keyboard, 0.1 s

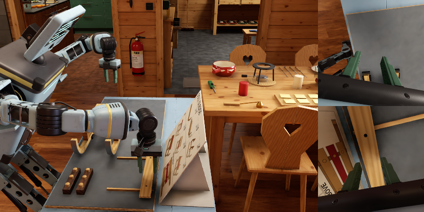R -52 715 974, 1 100 0, -100 1 6, 42. L -276 609 1657, 0 100 -1, 92 0 -39, 44. Base. Camera 777, -1 42 91, 100 1 0

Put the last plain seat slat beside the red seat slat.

R> f9 j1 z10
